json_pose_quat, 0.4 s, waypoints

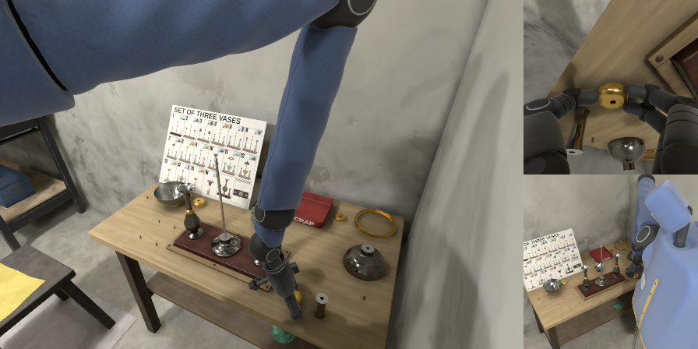R -7 -752 729, -8 -31 -95, 91 -41 5, 38, tips 0 -30 158, 15 30 160, -15 31 160. Base. Camera -375 -378 1493, 67 -50 -54, -61 -79 -2
{"arm": {"position": [-0.007, -0.752, 0.729], "rotation": [0.108, 0.832, 0.531, -0.119], "gripper": 0.038, "thumb": [0.000, -0.030, 0.158], "index": [0.015, 0.030, 0.160], "middle": [-0.015, 0.031, 0.160]}, "base": [0.000, 0.000, 0.000]}

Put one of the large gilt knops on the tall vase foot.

{"arm": {"position": [-0.006, -0.752, 0.731], "gripper": 0.023, "thumb": [0.000, -0.025, 0.157], "index": [0.015, 0.025, 0.158], "middle": [-0.015, 0.025, 0.158]}}
